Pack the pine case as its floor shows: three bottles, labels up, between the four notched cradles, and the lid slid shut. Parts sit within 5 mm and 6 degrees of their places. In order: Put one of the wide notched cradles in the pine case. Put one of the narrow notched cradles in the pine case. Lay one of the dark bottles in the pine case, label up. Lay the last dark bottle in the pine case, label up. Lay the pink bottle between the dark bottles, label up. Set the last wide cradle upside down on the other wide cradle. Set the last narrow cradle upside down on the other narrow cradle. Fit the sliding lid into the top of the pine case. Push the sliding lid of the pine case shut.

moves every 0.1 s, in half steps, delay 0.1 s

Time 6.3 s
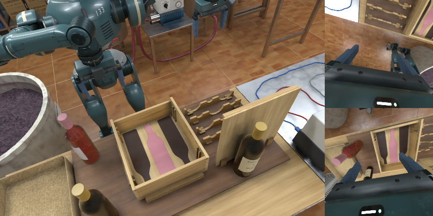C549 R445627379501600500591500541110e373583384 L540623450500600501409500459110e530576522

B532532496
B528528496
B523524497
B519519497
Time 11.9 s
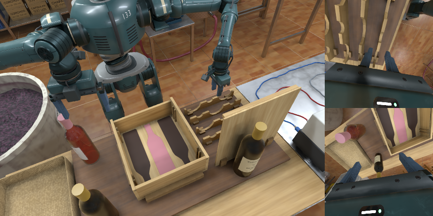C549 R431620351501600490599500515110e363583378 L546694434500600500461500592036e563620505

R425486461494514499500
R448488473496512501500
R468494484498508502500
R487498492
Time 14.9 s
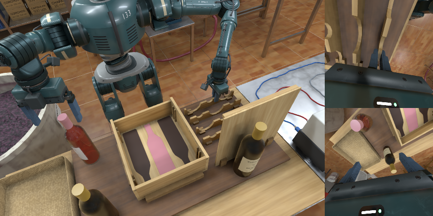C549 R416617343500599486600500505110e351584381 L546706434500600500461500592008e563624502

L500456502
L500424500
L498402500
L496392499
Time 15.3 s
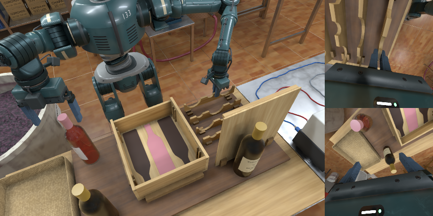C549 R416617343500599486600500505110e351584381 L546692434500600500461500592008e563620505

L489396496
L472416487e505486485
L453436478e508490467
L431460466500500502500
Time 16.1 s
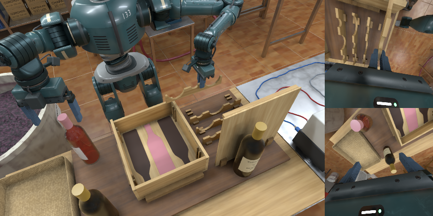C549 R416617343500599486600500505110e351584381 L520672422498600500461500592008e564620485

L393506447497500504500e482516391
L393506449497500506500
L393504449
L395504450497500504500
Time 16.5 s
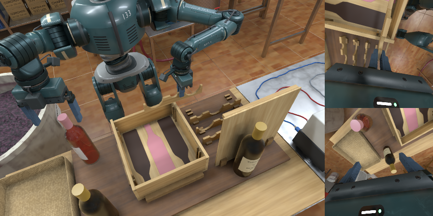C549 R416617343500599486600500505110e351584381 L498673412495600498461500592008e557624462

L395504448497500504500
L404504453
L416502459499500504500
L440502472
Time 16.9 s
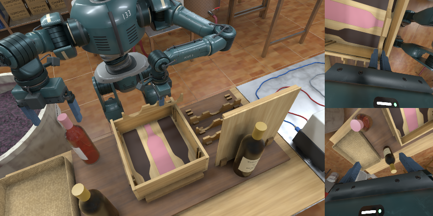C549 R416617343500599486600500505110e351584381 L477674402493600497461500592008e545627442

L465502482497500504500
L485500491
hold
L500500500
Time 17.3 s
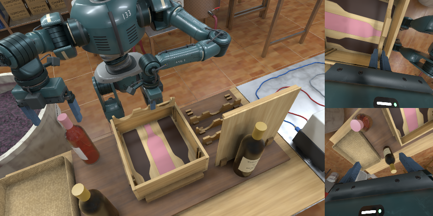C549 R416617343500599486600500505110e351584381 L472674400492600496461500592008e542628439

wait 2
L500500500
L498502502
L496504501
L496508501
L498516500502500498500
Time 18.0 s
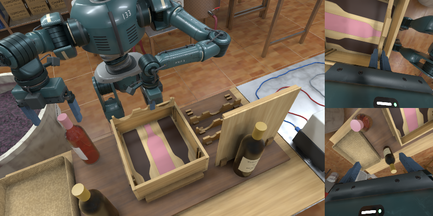C549 R416617343500599486600500505110e351584381 L472675400492600496461500592008e541628439

L500522500
L502524500503500496500
L502524502501500492500
L500528500503500492500
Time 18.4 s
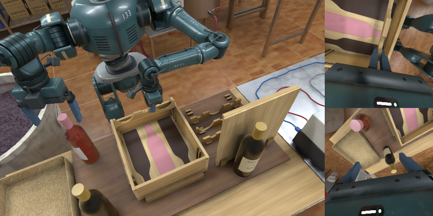C549 R416617343500599486600500505110e351584381 L472680400495600498461500592008e540630438

L498532500503500492500
L498540500503500494500
L498548500501500496500
L498558500500500498500e495520503
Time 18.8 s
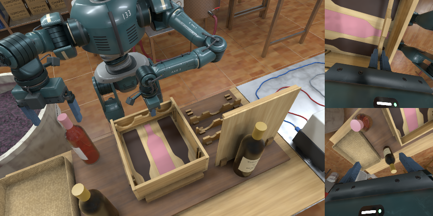C549 R416617343500599486600500505110e351584381 L471688400500600500461500592008e538634437

L500564498
L500564498
L500558500
L500540500
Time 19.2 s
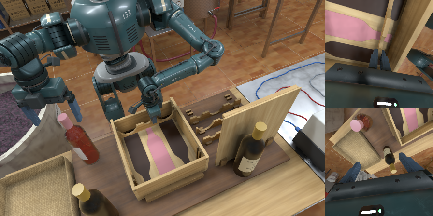C549 R416617343500599486600500505110e351584381 L471701400500600500461500592008e536639438

L500526500
L500512500
L500506500
L500504500
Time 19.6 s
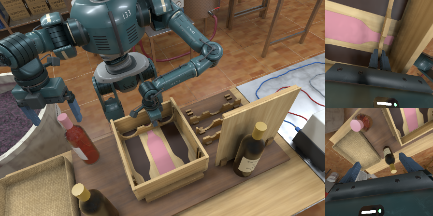C549 R416617343500599486600500505110e351584381 L471704400500600500461500592008e536641439

R500500500
hold
hold
L500500500
hold
hold
hold
L500500500500500500512
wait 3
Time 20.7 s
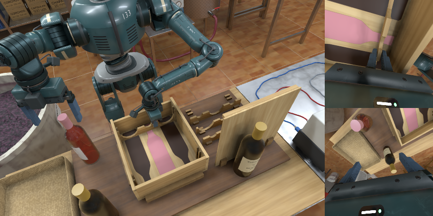C549 R416617343500599486600500505110e351584381 L471704400500600500461500592018e536641439

L500496500
L500488500
L500472500
L500448500
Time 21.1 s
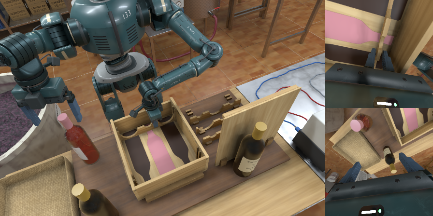C549 R416617343500599486600500505110e351584381 L471703400500600500461500592020e536639438

L502426500
L510414504
L523420508500500500516
L540436513
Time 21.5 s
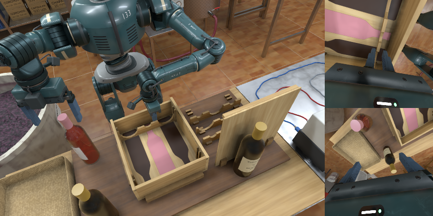C549 R416617343500599486600500505110e351584381 L472689400500600500461500592020e538634437

L560454516
L580474522
L595488526
L603498529
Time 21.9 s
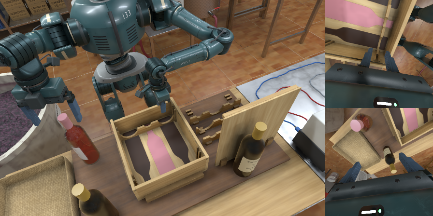C549 R416617343500599486600500505110e351584381 L487679404500600499461501592036e550628450

L604500530e552478590
L603500529
L603500528
L605500528
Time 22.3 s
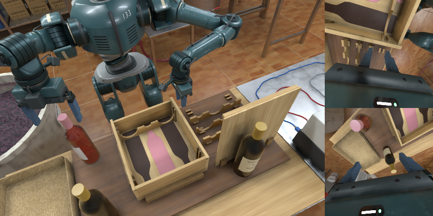C549 R416617343500599486600500505110e351584381 L506678409500600499461500592036e558625464

L607500528
L604500530
L604500530
L605500528
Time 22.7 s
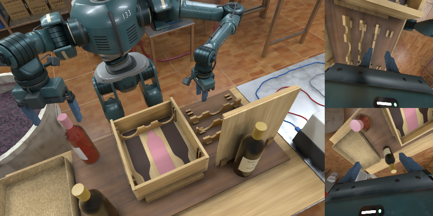C549 R416617343500599486600500505110e351584381 L531679416500600500461500592036e564621486

L601504527
L591514526
L574532521
L547558512
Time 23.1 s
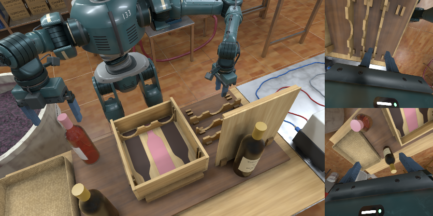C549 R416617343500599486600500505110e351584381 L551681421499600500461500592036e564620496

L525572506
L510566502e499510492
L502544498
L498520498
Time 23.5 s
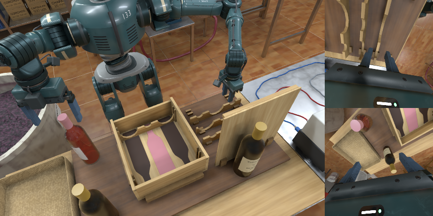C549 R416617343500599486600500505110e351584381 L556693423500600500461500592036e564622496

L500506500
hold
hold
L500504500
L500512500
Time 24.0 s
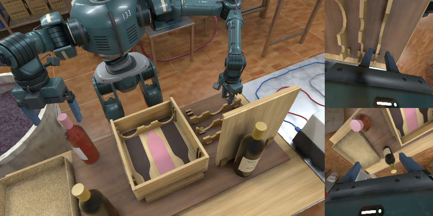C549 R416617343500599486600500505110e351584381 L556695423500600500461500592036e564622495

L500524500
L502532498
L502538498
L502538500
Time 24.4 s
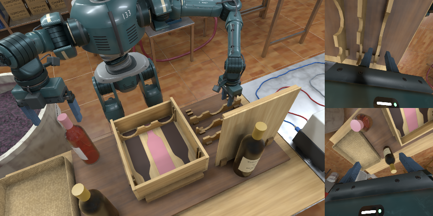C549 R416617343500599486600500505110e351584381 L557701422500600500461500592036e563624494

L500530500
L500520500
L500512500
hold
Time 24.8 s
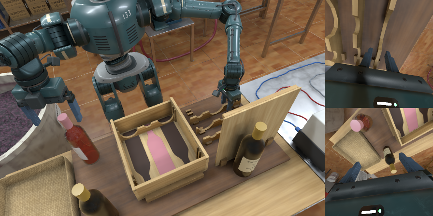C549 R416617343500599486600500505110e351584381 L557706422500600500461500592036e563626493

hold
L500498500500500500464
hold
hold
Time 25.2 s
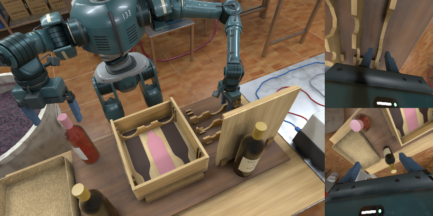C549 R416617343500599486600500505110e351584381 L557707422500600500461500592026e563626493

hold
hold
hold
hold
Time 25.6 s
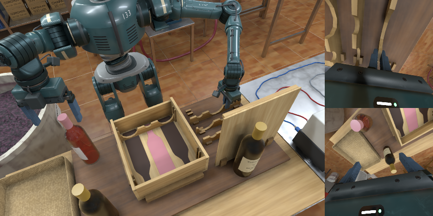C549 R416617343500599486600500505110e351584381 L557707422500600500461500592008e563626493

hold
R504504490500500500466 L500484500
R508510477 L500462500
R518520454 L500432500
R527526436 L498410500
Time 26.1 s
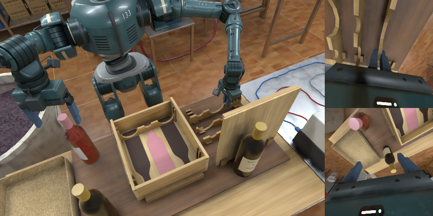C549 R417618340500599486600500505092e354585380 L557701423500600500461500592008e563624495

R534536417 L498398498
R540540405 L497398495
R541542401500500498500 L490412486
R541542401 L478426472e503484470
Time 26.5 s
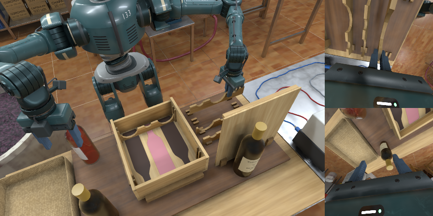C549 R424626322500599487600501505076e369588374 L556680422500600500461500592008e564619496

R538538409 L465448456e502490450
R534532421 L455468442500500502500e499500433
R526524444 L443488428499500504500e495506420
R516514466 L437498418
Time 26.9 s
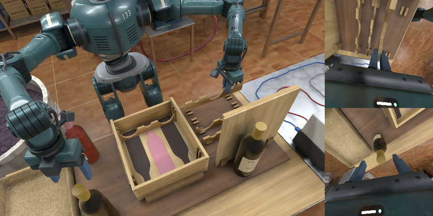C549 R430633304500599487600500505076e390593372 L548671412499600500461500592008e564618483

R505506485 L433502414497500504500
R501502494 L433504414
L433504414497500504500
L433504414
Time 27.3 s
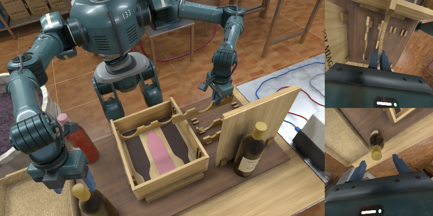C549 R431634301500599486600500505076e394594373 L534671394497600499461500592008e558621463

L434504412497500504500
L432502411e450498410
L433502414498500502500
L434502412498500502500
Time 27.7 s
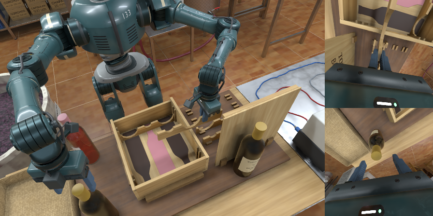C549 R432635301500599486600500505076e394594373 L520672376495600499461499592008e548621444

L434504412497500504500
L433504414497500504500
L442504423
L452502437498500502500
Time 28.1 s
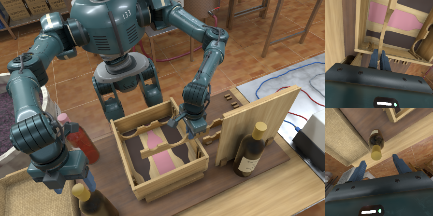C549 R432634301500599486600500505076e394594373 L505673358493600498461499592008e531621429

L467500454
L480500472498500502500
L490500486
hold
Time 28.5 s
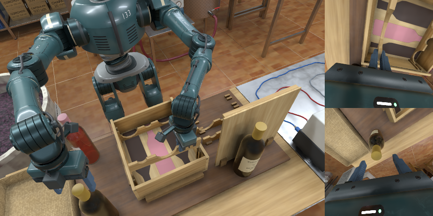C549 R432634301500599486600500505076e394594373 L499674350492600497461499592008e523621424

hold
hold
R498506500 L502504500
R496512499 L502508500
R492524499500498500500 L502516502
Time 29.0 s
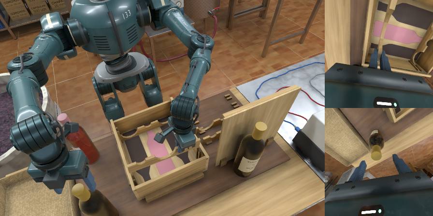C549 R431635301500599486600500505076e393594372 L499674349492600497461500592008e523621424

R492534497498498502500 L502520502500500498500
R492544497 L502524502501500496500
R496546499 L502524500501500494500
R498544500 L502528500503500492500
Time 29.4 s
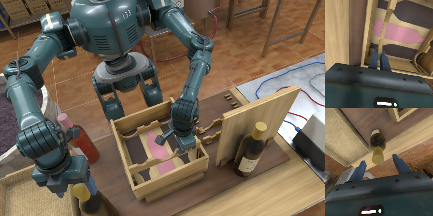C549 R430643301500599485600501506076e388598371 L499678350494600497461500592008e523623424

R500536500 L500530500503500492500e485502491
R500526500 L498538500503500492500
R500516500500498500460 L498544498503500494500
R500506500500498500460 L498558498
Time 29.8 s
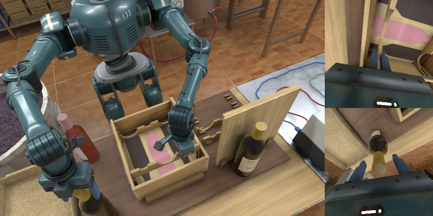C549 R430650301500599485600501506076e387600370 L499686350499600500461500592008e518625422

R500502500500500500460 L498564498
R500500500500500500460 L500568500
R500500500500500500460 L500562500
R500500500500500500460 L500548500
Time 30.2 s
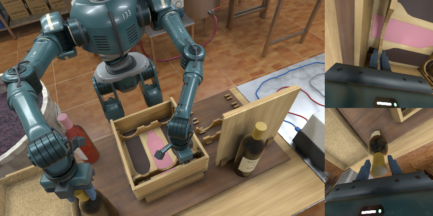C549 R430650301500599485600501507045e387601370 L499697350500600501461499592008e515630422

R500500500500500500464 L500530500
L500514500
L500508500
hold
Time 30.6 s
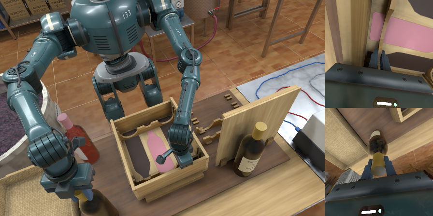C549 R430650301500599485600501507030e387601370 L499705350500600500461500592008e513634422

hold
hold
L500502498500500500512
hold
hold
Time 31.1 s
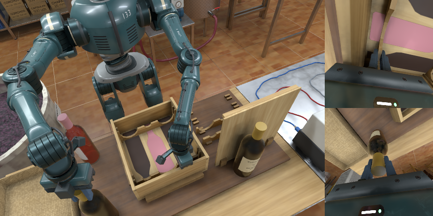C549 R430650301500599485600501507030e387601370 L499705350500600500461500592008e512634422

L500500500
L500494500
L500482500
L500462500
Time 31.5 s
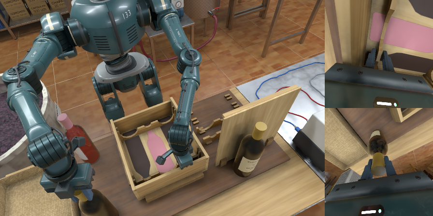C549 R430650301500599485600501507030e387601370 L499704349500600500461500592020e513634422

L500438502
L498420502e530458505
L497410504497498504500
R500496500 L492416509495498507540
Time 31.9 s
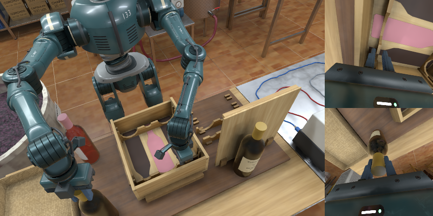C549 R430650301500599485600501507030e387601370 L499691350500600500461500592020e519626422

R500488500 L488430512490496512540
R501470506500504502500 L481450515486496520540
R501448516500508502500 L478466521484494526540
R510424536498514500500 L477474527481492527540
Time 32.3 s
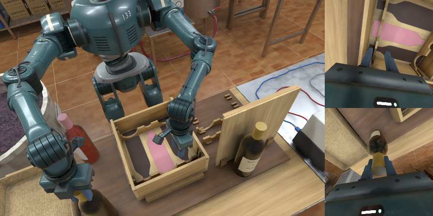C549 R430648301499599486600502505030e387599371 L496678352489599492458503591044e530625428

R514408559498524498500 L475478528479492529540
R516404572500532498500e469444513 L473480528479492531540
R517410578500534500500e479446515 L473480528479494531538
R519416580498536500500e486450514 L475480526479492531500
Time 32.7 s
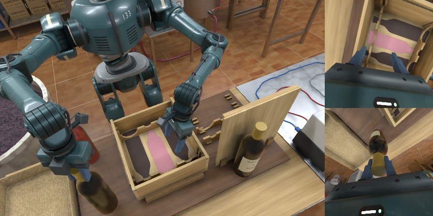C549 R433632313497599486599501486030e381589373 L491673357470592476452507587080e541630440

R522422583498536500500e491454517 L475480526479492531500
R530430586500536500500e499460518 L475478526477492531500
R535446591500536500500e508464515 L475478528477492531500
R543462592500536500500e512470514 L477478529479494531500
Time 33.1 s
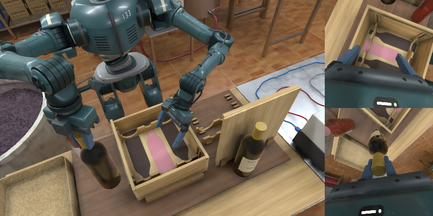C549 R439618330493599487592502461030e381580376 L485669363452578460445509583104e549637452

R549480593500536500500e522468516 L477478527479494531500
R555492596500534500500e527464521 L477476527479492531500
R556498599498536500500e535466520 L477476529479492531500
R555496596498536500500e537474518 L477474529479492529500
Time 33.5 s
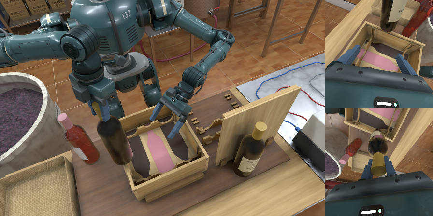C549 R450616350490599489579501439030e386574380 L481664368440559446438508578104e552643463

R553498592500536500500e542480517 L477476527479492529500
R545498581500530500500e538484517 L479476527477492531500
R532498560498522500500e526488513 L479476529477494531500
R518494536498514500500e514490511 L479474529477494531500
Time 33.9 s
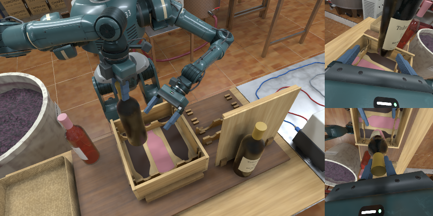C549 R460617367488599492563501422030e393571382 L477659374433535435432506573104e553649474

Re505494505 L479474529479492531500e497520542
R500492502 L481476527481492529500
L484480526482494523500
R500494502 L489484518485496518500
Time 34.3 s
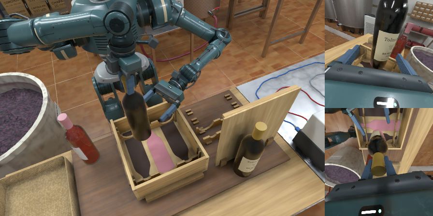C549 R462617370488599491560500420030e394571383 L473654380432511428427501569104e552653482

L492488513490496512500
L495494507495498507500
hold
hold
